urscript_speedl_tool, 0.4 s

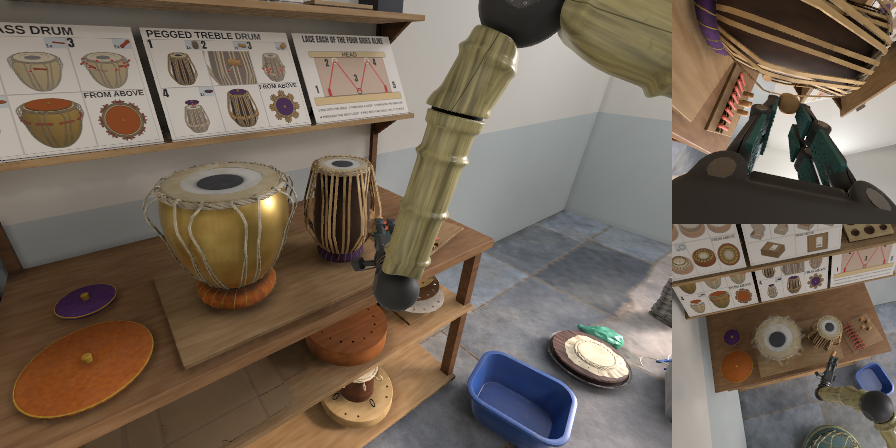R 127 402 746, 4 0 100, 0 -100 0, 25. Base. Camera 581, 0 46 89, 100 -1 0

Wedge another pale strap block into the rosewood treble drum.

speedl(in_tool([0.006, -0.009, 0.070, 0.00, 0.00, 0.00]), a=5)
rq_move(223)
set_base([0.000, 0.000, 0.000])
